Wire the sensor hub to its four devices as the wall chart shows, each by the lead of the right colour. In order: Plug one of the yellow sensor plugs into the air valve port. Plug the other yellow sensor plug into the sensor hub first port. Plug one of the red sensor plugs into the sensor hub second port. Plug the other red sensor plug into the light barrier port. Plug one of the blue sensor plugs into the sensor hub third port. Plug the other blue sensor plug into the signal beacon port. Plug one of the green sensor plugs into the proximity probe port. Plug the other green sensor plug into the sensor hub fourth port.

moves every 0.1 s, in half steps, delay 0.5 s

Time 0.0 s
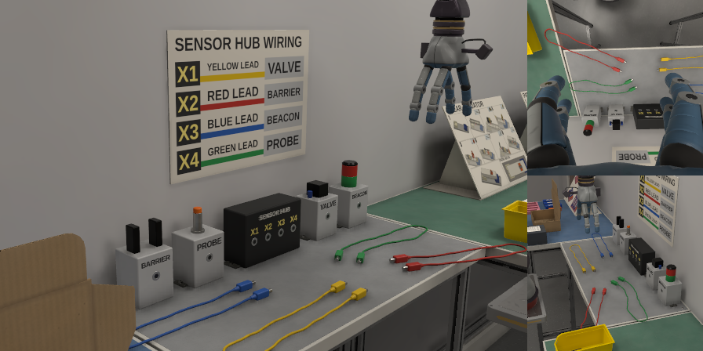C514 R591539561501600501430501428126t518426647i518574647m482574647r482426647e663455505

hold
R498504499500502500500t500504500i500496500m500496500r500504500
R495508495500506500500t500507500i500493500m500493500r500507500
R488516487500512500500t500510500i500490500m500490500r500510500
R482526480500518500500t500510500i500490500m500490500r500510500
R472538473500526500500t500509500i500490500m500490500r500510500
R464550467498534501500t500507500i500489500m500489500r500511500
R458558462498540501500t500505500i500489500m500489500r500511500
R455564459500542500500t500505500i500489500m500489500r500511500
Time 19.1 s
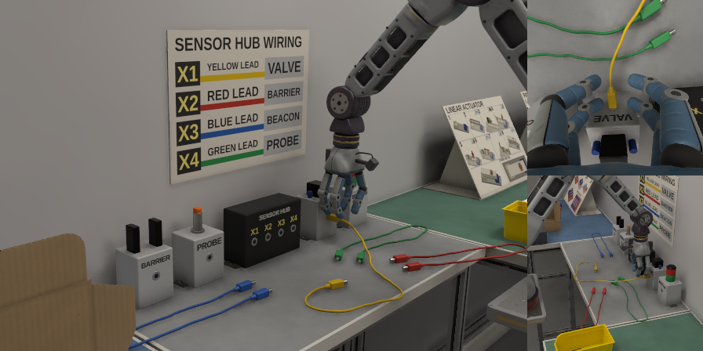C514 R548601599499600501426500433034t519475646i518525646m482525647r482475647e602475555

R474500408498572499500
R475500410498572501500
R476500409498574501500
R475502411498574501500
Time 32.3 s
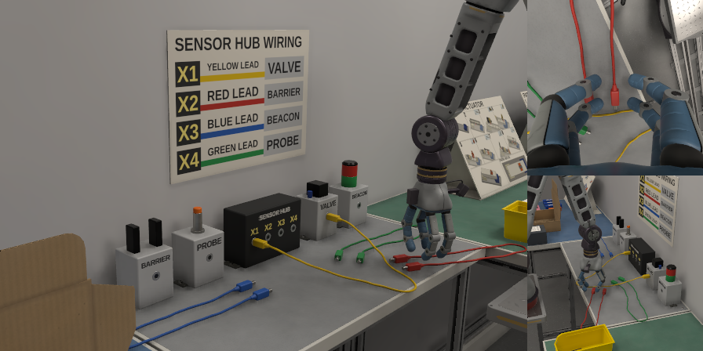C514 R589612562501600501535500406034t519475646i518525646m482525647r482475647e618462539

R500512500t500505500i500495500m500494500r500505500
Rt500504500i500495500m500494500r500505500
Rt500504500i500495500m500497500r500506500
Rt500505500i500495500m500499499r500501499
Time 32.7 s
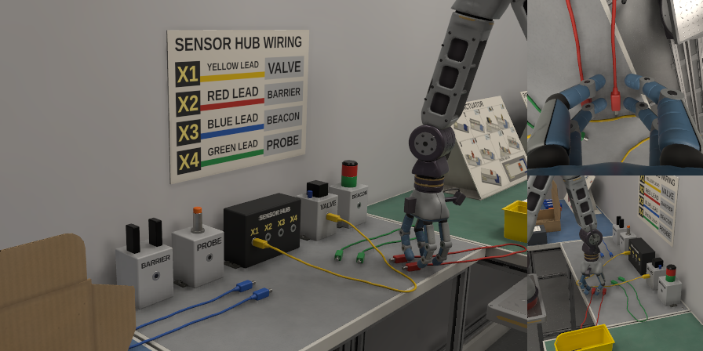C514 R588617562501600500537500407022t519481646i518520646m482518647r482481647e613465542

Ri500495500r500500499
Rt500505500i500495500m500499499
Rt500505500i500495500
Rt500505500i500495500
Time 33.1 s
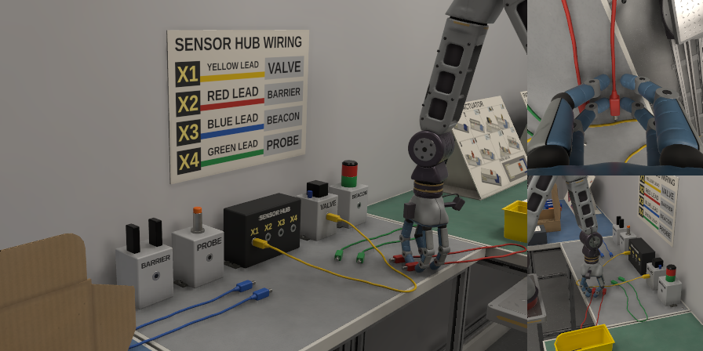C514 R588619562501600500537500407011t519487646i518514647m482513647r482485647e610467544

Rt500506500i500494500
Rt500507499i500493499
Rt500507497i500491496m500493498r500507498
Rt500517491i500477488m500479491r500521491
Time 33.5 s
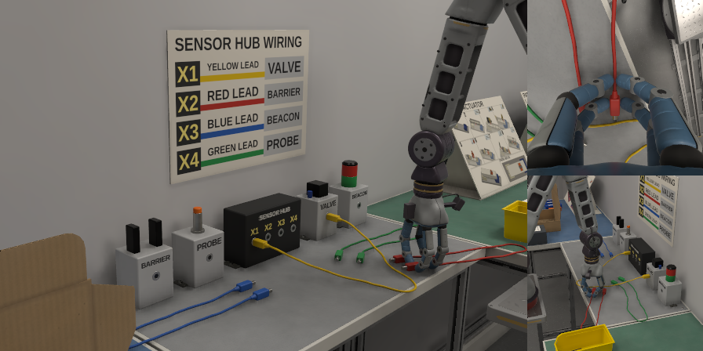C514 R588619562501600500537500407001t519492647i518509647m482514647r482484647e610467545

R500498500t500525485i500465478m500467482r500533483
R500490500t500528483i500462474m500465478r500535479
R498472499m500465479
R494454500500504500500r500534480
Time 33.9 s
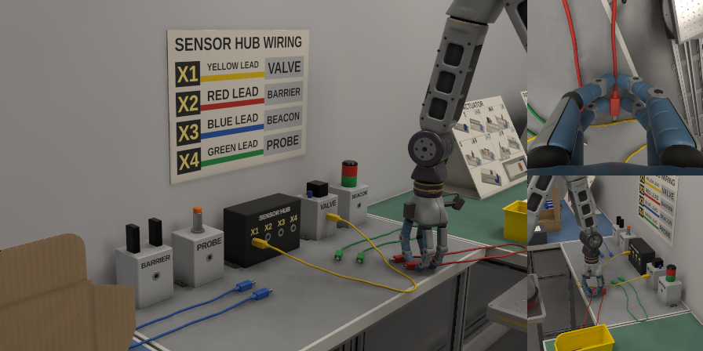C514 R587619562501600501536500407000t519493649i518509649m482514647r482484647e610467544

R479438500500512500500t500523485i500465476
R458432497500520500500
R434436496499530498500
R412446496499542498500
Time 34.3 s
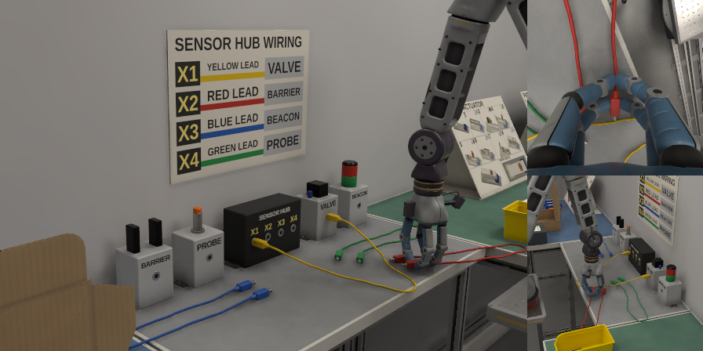C514 R588618562501600500537500407000t519497646i518505647m482511646r482487646e611466544

R393464495499552498500t499524485
R378482495498558499500
R370496495498562499500
R367500494499562498500
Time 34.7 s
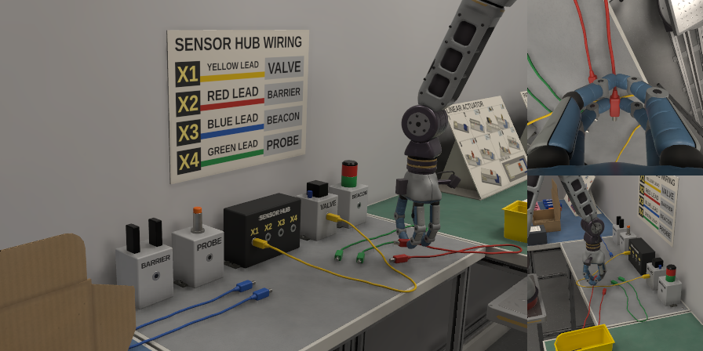C514 R581605561501600501527501404000t519496646i518506647m482511646r482487646e620461536

R369504493499562498500
R374512496498560499500
R389520496498552501500
R408526497498542501500
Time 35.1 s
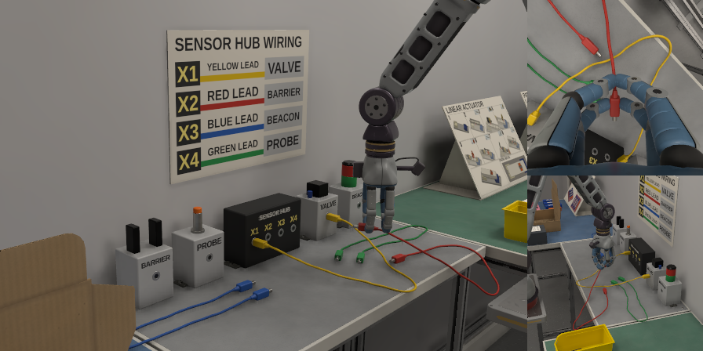C514 R558598560503600500488500401000t519496646i518506647m482511646r482487646e613463533

R433528498498532501500
R456528500500522500500
R477522498501512502500
R490514501
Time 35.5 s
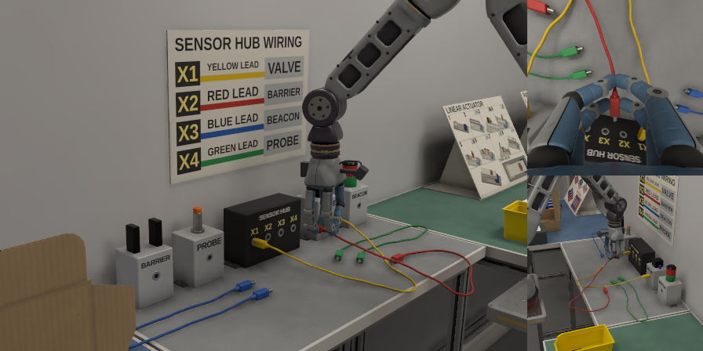C514 R532599559505600498447500415000t519496646i518506647m482511646r482487646e596472535

R498508501
hold
hold
hold
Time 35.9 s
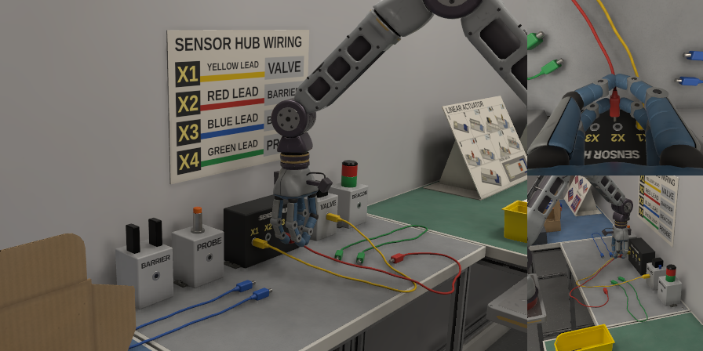C514 R519605558505600497431501428000t519496646i518506647m482511646r482487646e584481537

hold
hold
hold
hold
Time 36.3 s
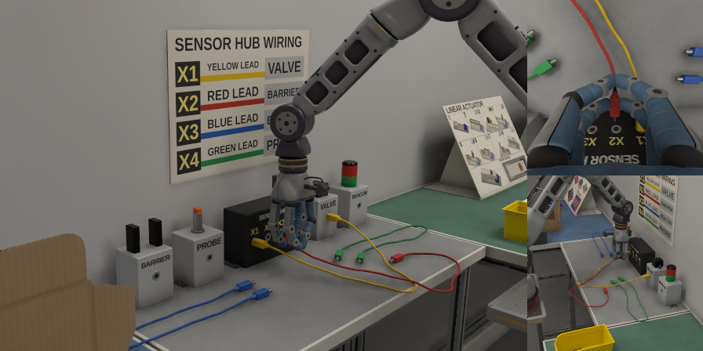C514 R518607558503600496430500428000t519496646i518506647m482511646r482487646e583482537

hold
R493498506497498497500
R489498511494494493500
R485500515
R487500512497498497500
R489500511
R491500511
R489498511
R489500511
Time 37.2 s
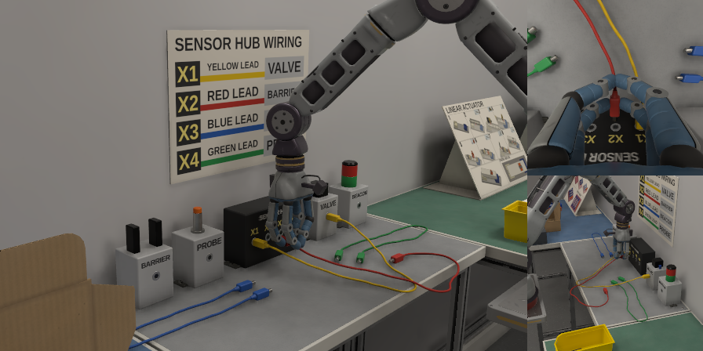C514 R517606559506600494432500427000t519496646i518506647m482511646r482487646e582483538

R491500511
R487500512
R483498515
R482498518
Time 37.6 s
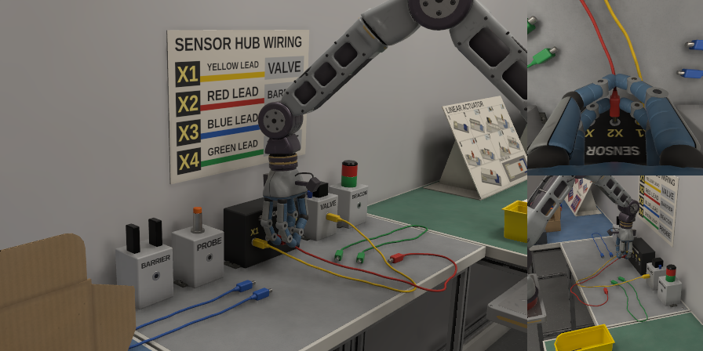C514 R515606561508599493432500426000t519496646i518506647m482511646r482487646e580486540

R487498512
R490498509
R491498507
Rm500469480
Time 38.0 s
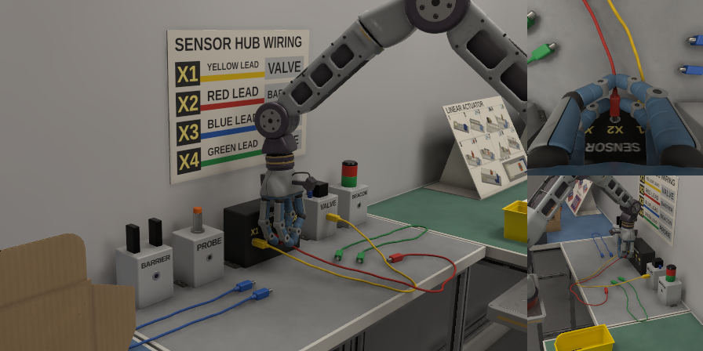C514 R514607562509599493432500426000t519496646i518506647m482511646r482487646e579487541

hold
hold
hold
R492498508
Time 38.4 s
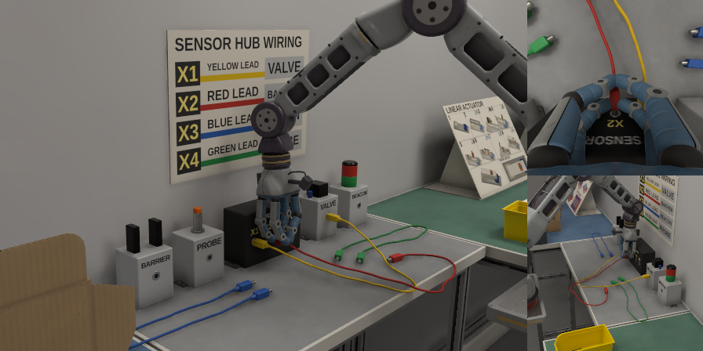C514 R512606564508599493432500426000t518496646i518506647m482508646r482489645e578489542

R490498509
R488498510
hold
R490496509t500521487i500468479m500470482r500530483
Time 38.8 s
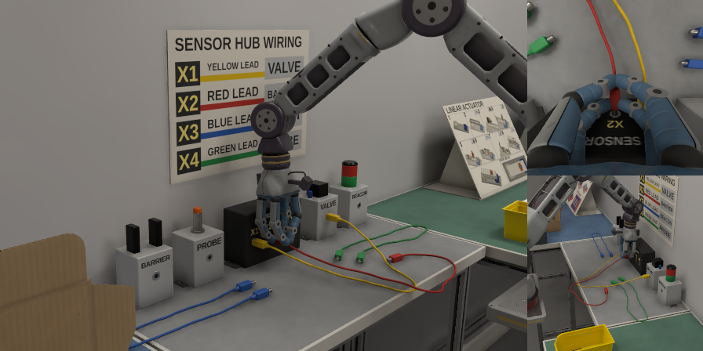C514 R512607564508599493432500427000t518496646i518506647m482509646r482489646e578489542

Rt500514491i500477487m500478489r500522490
Rt500507495i500487493m500487494r500512495
R497498503t500502498i500496497m500494498r500505498
R509500493m500494498r500505498
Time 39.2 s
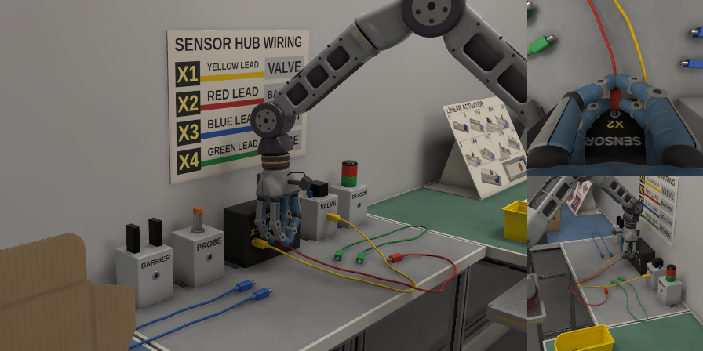C514 R512607564509599493432500427000t518496646i518506647m482510646r482488646e577489542

R515500487t500512494i500483491m500481492r500518492
R518502484t500521488i500471482m500469483r500530483
R528504490495500495500t500525485i500465477m500464478r500536479
R539508497491502490500t500518490i500473484m500473485r500528486
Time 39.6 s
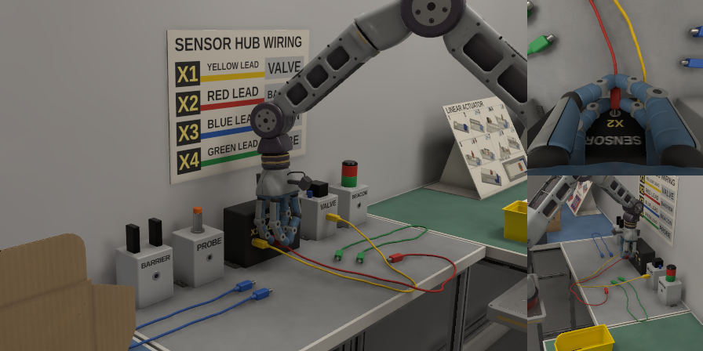C514 R511607565508599493432500427000t519495646i518505647m482512647r482487647e577489542

R543516505489502489500t500510494i500483491m500482491r500518492
R543524505489502489500t500503498i500493497m500492497r500508497
R538530504491502490500t500501499i500497498m500494498r500506498
R530532502493502491500t500501499i500497499m500494498r500506498
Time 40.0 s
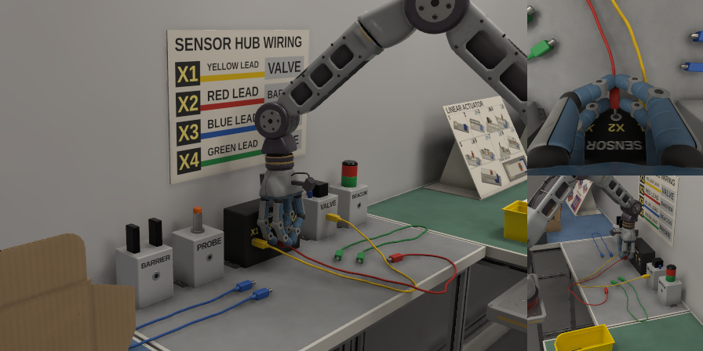C514 R514607563507599493432500426000t519495646i518506646m482511647r482486647e579487541

R521528502495502495500
R513524503497502497500
R506514500
R502510499
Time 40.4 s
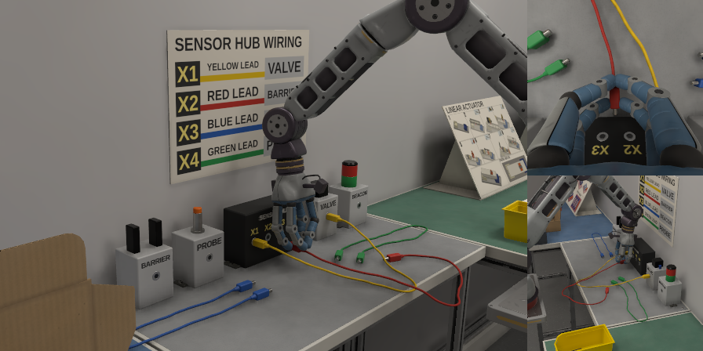C514 R522610563515598486431500427000t519495646i518506646m482512647r482486647e580488544

hold
R500502500
hold
hold
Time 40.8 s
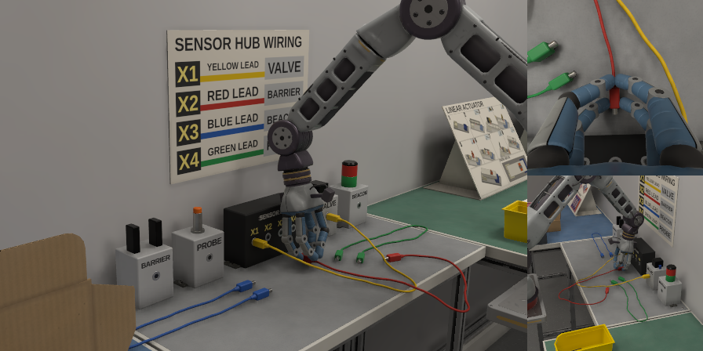C514 R528616563518597482430500428000t519494646i518507646m482512647r482485647e578490547

R500502500t500500499i500498499m500495498r500505498
Rt500493500i500506500m500500499r500501499
R500502500t500485501i500514501m500505500r500496500
Rt500485501i500516501m500507500r500495500
R503502495506500507500t500490500m500507499r500495500
R508502492512500513500t500497500i500505500m500504500r500497500
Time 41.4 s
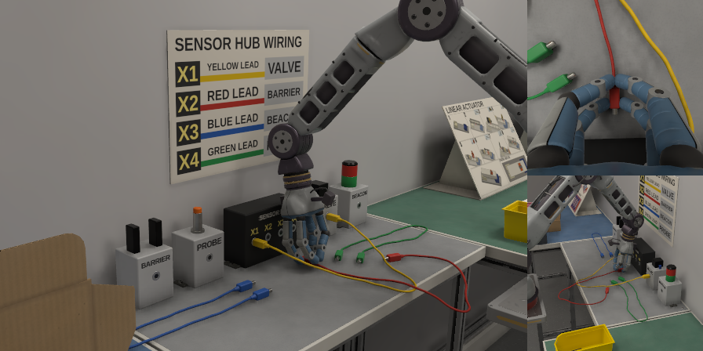C514 R528617563519597482430500428000t519494646i518507647m482512647r482485647e578491547

R513500488518500518500r500499500
R515502487520500519500t500501500
R513502488519500517500t500501500i500499500
R510502491514500513500t500501500
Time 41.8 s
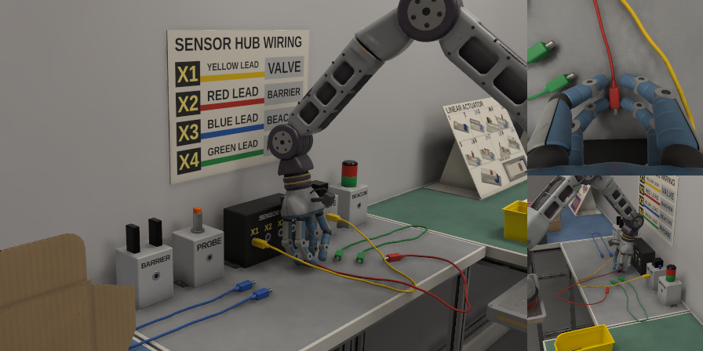C514 R528617563519597482430500428020t519481646i518517647m482516647r482483647e578491547

R505502495507500509500t500501500
R501500498503500503500
Rt500501500i500499499
hold
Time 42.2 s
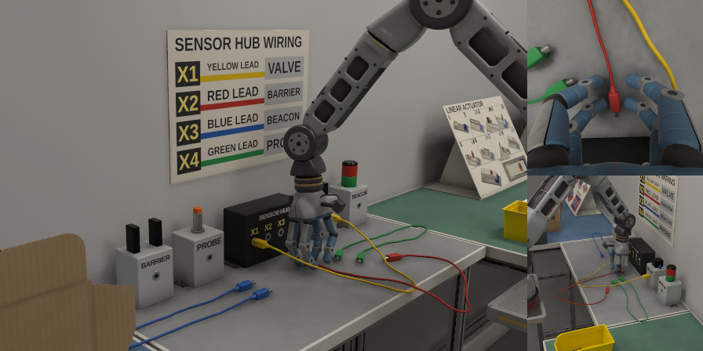C514 R530618561507599493430500428028t519478646i518522647m482520647r482480647e582484542

R500500500500498500500i500497500m500498500r500502500
R502500501500488500500t500504500i500495500m500494500r500505500
R505502503500480500500r500505500
R505502503500486500500t500504501i500495500m500494500r500505500
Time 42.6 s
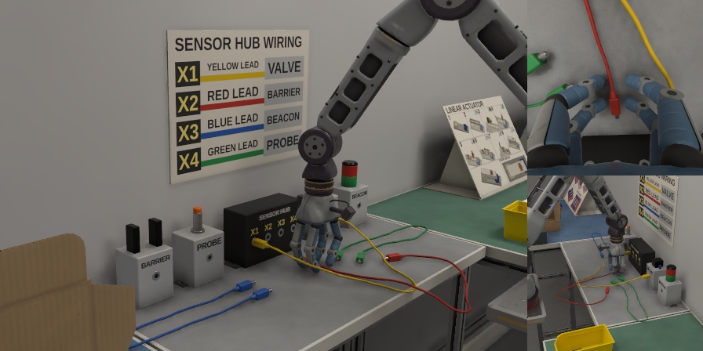C514 R531618560500600499430500428026t519479646i518521647m482520647r482480647e585481540

Rt500504501i500495500m500494500r500505500
Rt500505500i500495500m500494500r500505500
Rt500506500i500495500m500499500r500501500
Rt500506500i500495500m500500499
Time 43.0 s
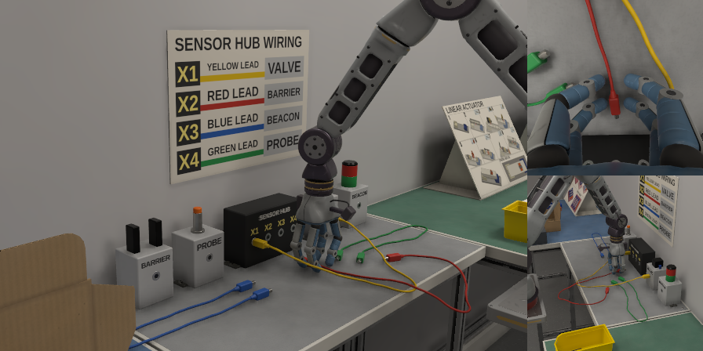C514 R531618560501600500433500426022t519480646i518519647m482519647r482482647e585481540

Rt500505500i500495500r500500499
Rt500506500i500495500m500499499
Rt500506500i500495500
Rt500506500i500494500
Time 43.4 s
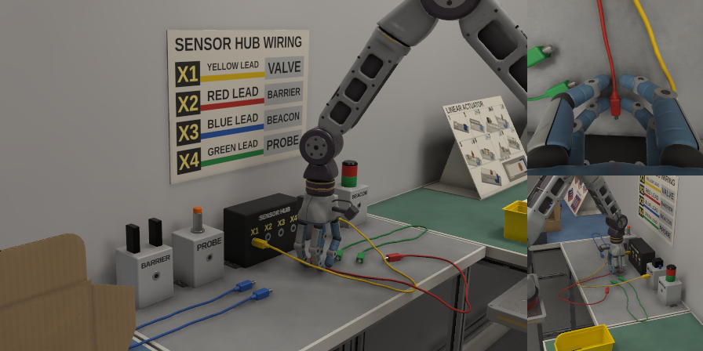C514 R531619561500600500438500422010t519486647i518513647m482514648r482486647e585481540

Rt500507499i500493499
Rt500508496i500490495m500491497r500508497
Rt500518490i500476487m500477490r500522491
Rt500526483i500465476m500466481r500533482
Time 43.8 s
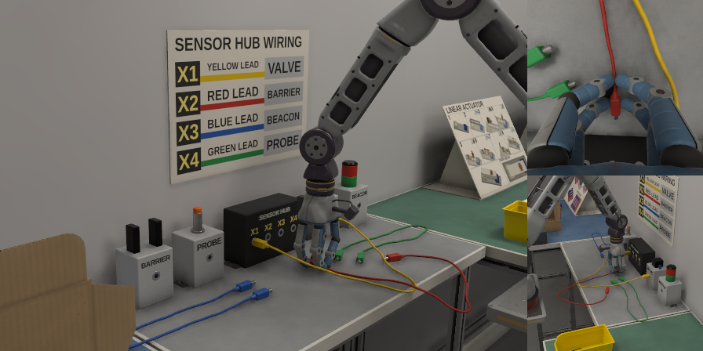C514 R531619561501600500438500422000t519492647i518508647m482515647r482485647e585481540

Rt500528482i500462474m500464478r500535479
hold
Rt500525484r500535480
R500498500
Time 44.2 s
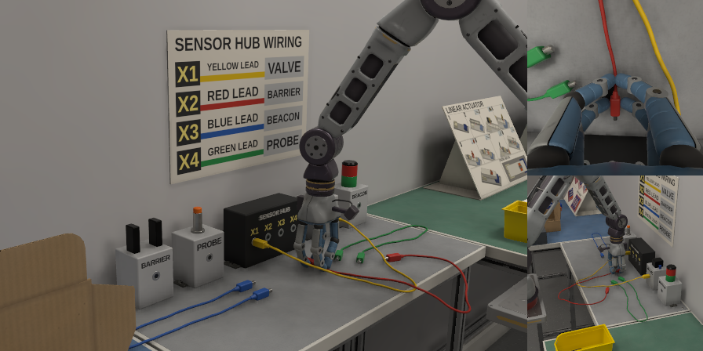C514 R531619561501600500438500422000t519494649i518507649m482514647r482485647e585481540

R498492501
R496486499
R489474497499502498500
R478464496498504499500
R465458495498506499500
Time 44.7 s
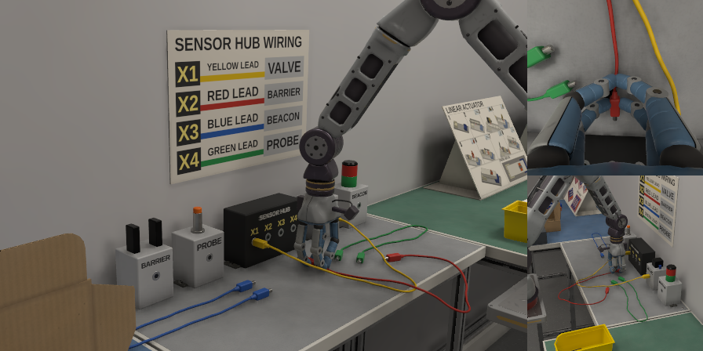C514 R531619561501600500438500422000t519497647i518506647m482512646r482487646e585481540

R459462493498508499500
R458470491497510497500
R460480492497510497500
R471490494
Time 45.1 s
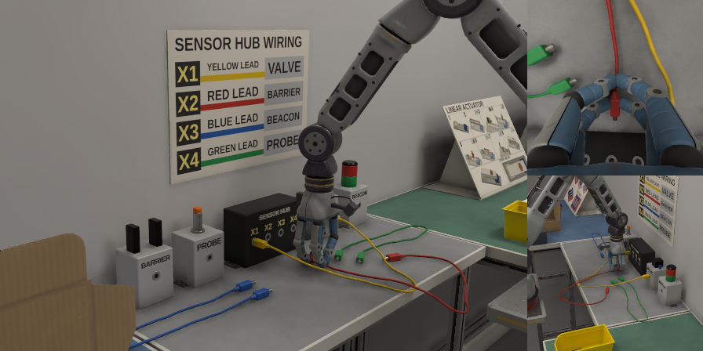C514 R531616561501600500437500422000t519497647i518506648m482512646r482487646e586480539

R482496497500504500500
R491500498500502500500
hold
hold
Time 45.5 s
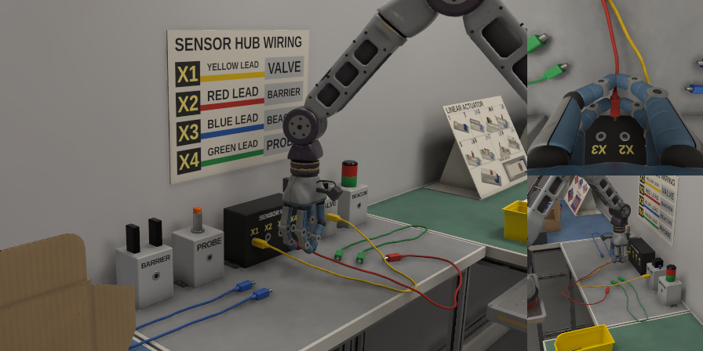C514 R523608559502600498433500426000t519497647i518506648m482512646r482487646e585480538

hold
R495498505498498501500
R491498511498494499500
R487500514
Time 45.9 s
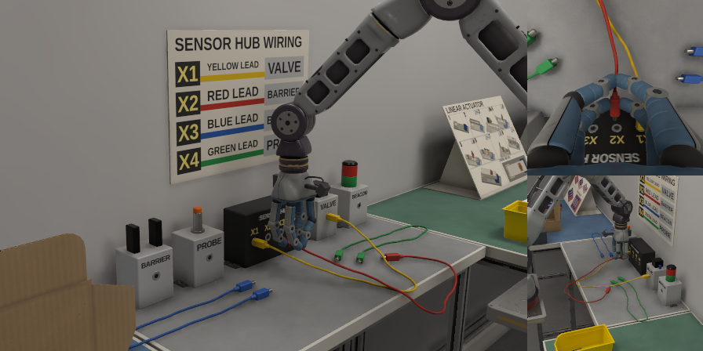C514 R518606558503600497430500428000t519497647i518506648m482512646r482487646e583482537

R487500514
R489500511500498500500
R492502508
R493502506
R493500506
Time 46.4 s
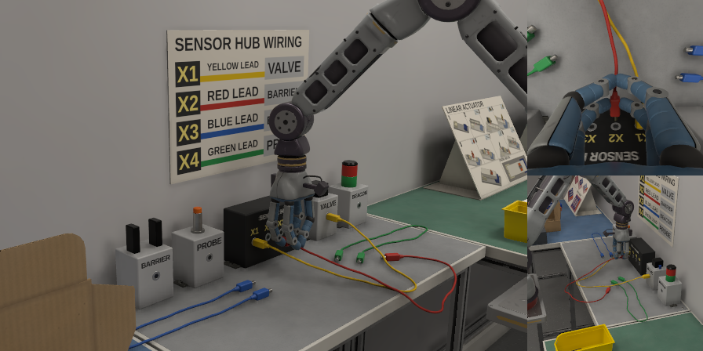C514 R517606559504600496432500427000t519497647i518506648m482512646r482487646e583482538

R493500506
R495500505
hold
hold
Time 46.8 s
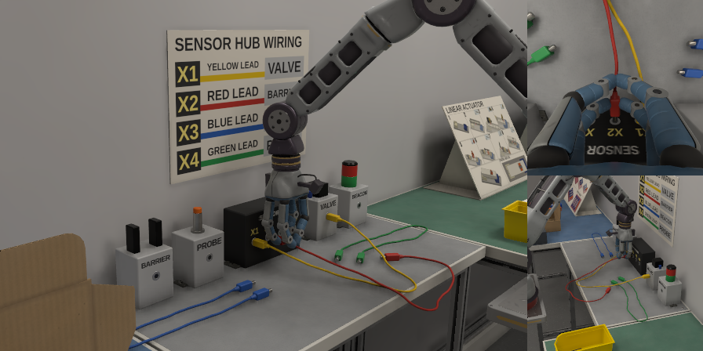C514 R515606561504600496433500426000t519497647i518506648m482512646r482487646e581484539

R493498506
R489498511
R485498515
R485498515m500465479
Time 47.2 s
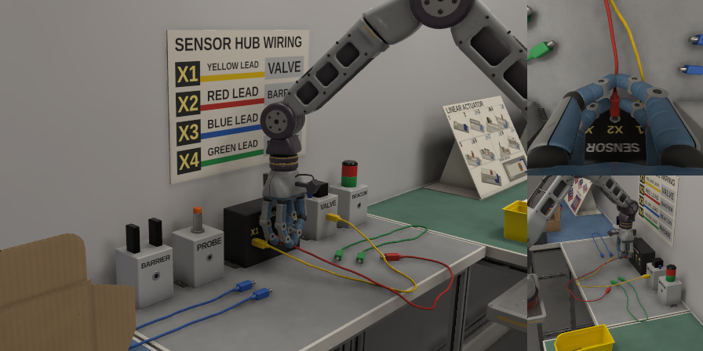C514 R514607562504600496433500426000t519497647i518507648m482512646r482487646e580485540

R487498512
hold
hold
R499498502
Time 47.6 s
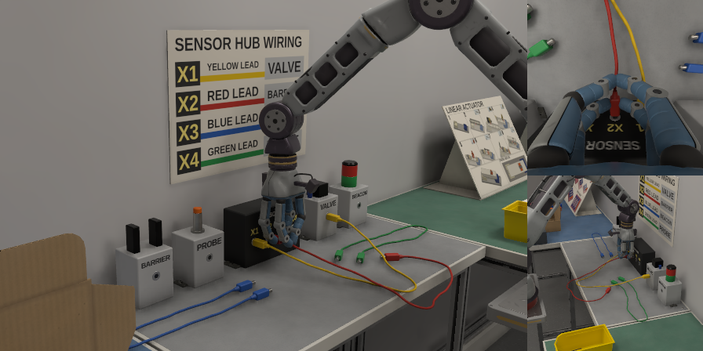C514 R513606563505600496433500426000t519497647i518507648m482512646r482487646e580486540

R503500497
hold
hold
Ri500463475m500466479r500534480
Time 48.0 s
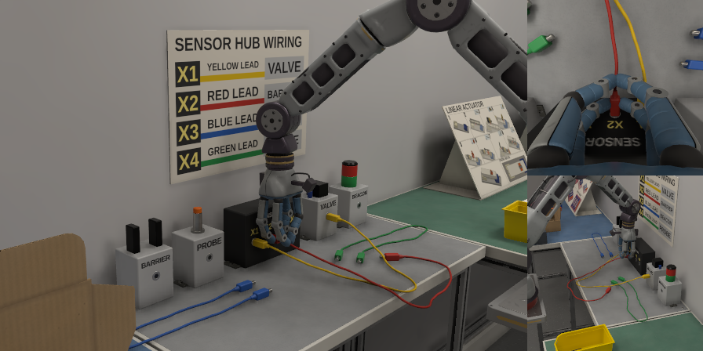C514 R512606564505600495433500426000t519497647i518507648m482512646r482487646e579487541

R500500500t500516490i500473483m500474486r500526487
Rt500499497i500494494m500491495r500509496
Rt500487500i500509499m500504500r500496500
Rt500485500i500512499m500506500r500495500
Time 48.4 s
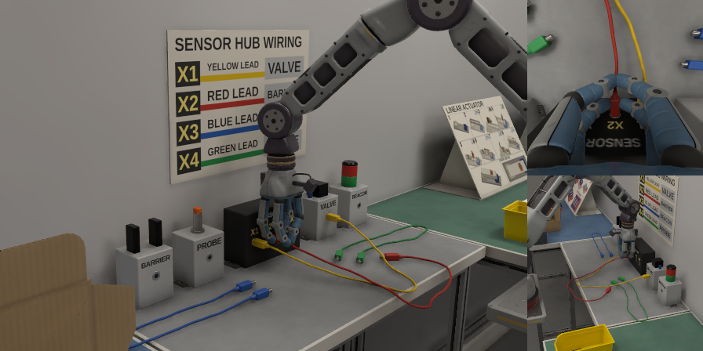C514 R513607564504600496433500426000t519497647i518507648m482512646r482487646e580486540

Rt499486501i500514501m500506500r500495500
Rt500495500i500507500
Ri500502500m500501500r500499500
R500498500t500498500i500503500m500503500r500497500
R500496500t500494500i500506500m500506500r500494500
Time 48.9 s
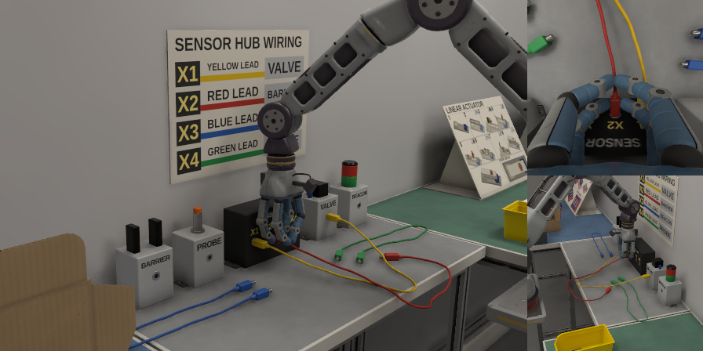C514 R513607564504600496433500426002t519490646i518508645m482514646r482485646e580486540

R502490499i500507500m500507500r500493500
R506482500
R515476500500496500500
R532470501500490500500
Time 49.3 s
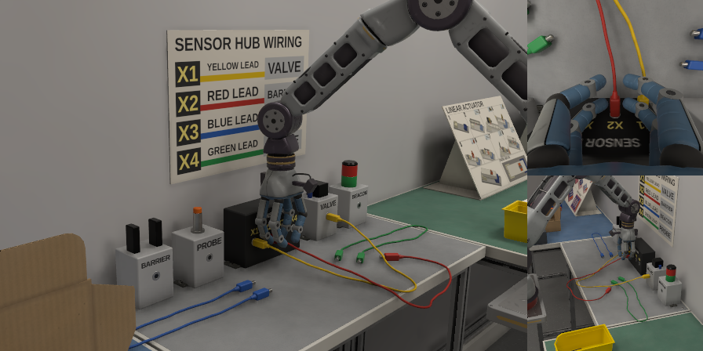C514 R513607564504600496433500426021t519481646i518518646m482518646r482482646e580486540

R552468502500484500500
R576470505502478501500
R594478511502472501500
R612486514501466502500
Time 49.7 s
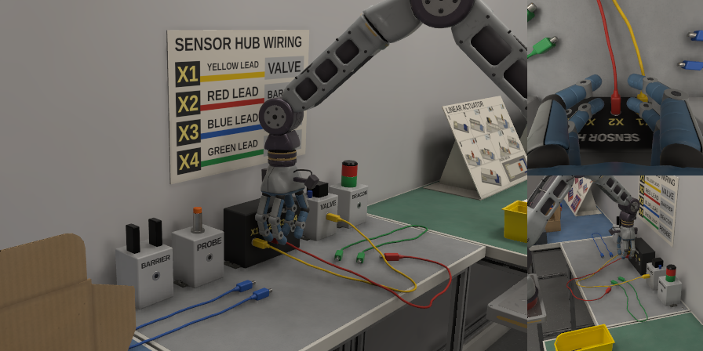C514 R514604564504600496433500426033t519475646i518525646m482525646r482475646e581485540

R620496514501462502500
R625500515502462501500
R623504515502462499500
R619512518502462499500
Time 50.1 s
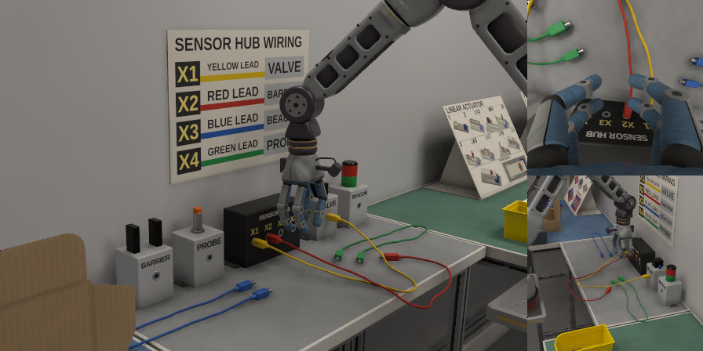C514 R526598565504600498444500417034t519475646i518525646m482525646r482475646e590477539

R615524517501464502500
R600538515501468502500
R580546513500474500500
R557548509502480499500
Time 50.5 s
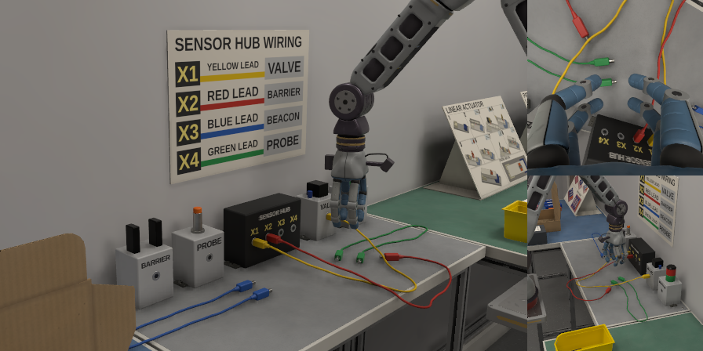C514 R551597568502600499468500405034t519475646i518525646m482525646r482475646e605467538

R540542508502488499500
R520530505500494500500
R507520502
hold
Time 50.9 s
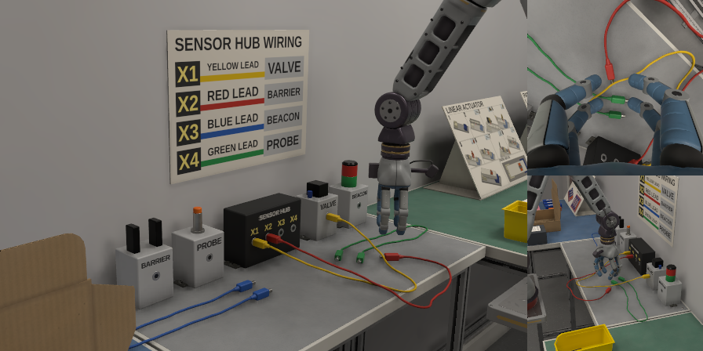C514 R573603572501600500492500400034t519475646i518525646m482525646r482474646e616463539

hold
R498500501
hold
hold
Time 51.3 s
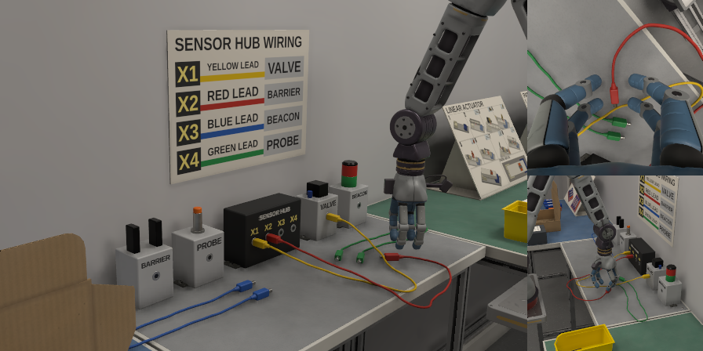C514 R581611573501600499500499400034t519475646i518525646m482525646r482474646e615465544

hold
R499510502500496500500t500502500i500497500m500497500r500503500
R497520503500494500500t500504500i500496500m500496500r500504500
R495528504500494500500m500496500r500504500
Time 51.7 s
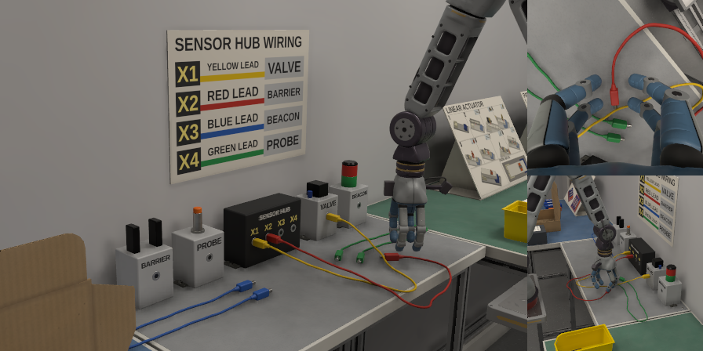C514 R580612573501600500500500400034t519475646i518525646m482525646r482475646e614466545

R497530503t500504500i500496500m500496500r500504500
R499526502501498502500t500504500i500496500m500496500r500504500
R500516500t500504500m500496500r500504500
Rt500504500i500496500m500496500r500504500
Rt500504500i500496500m500496500r500504500
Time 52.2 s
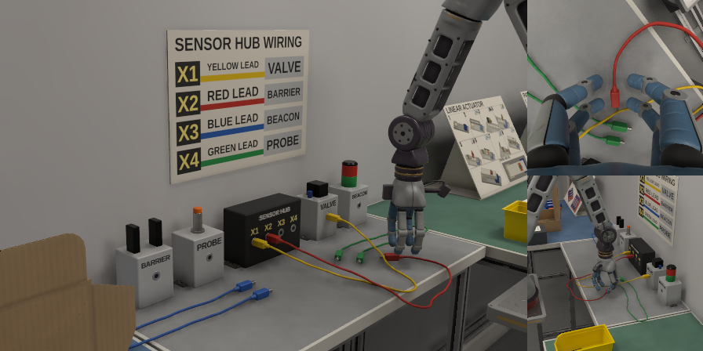C514 R580614574501600500503500400029t519478646i518523646m482523646r482477646e612467547

R500500500t500504500m500496500r500504500
Rt500504500i500496500m500496500r500504500
Rt500504500i500496500m500496500r500504500
Rt500504500m500495500r500505500
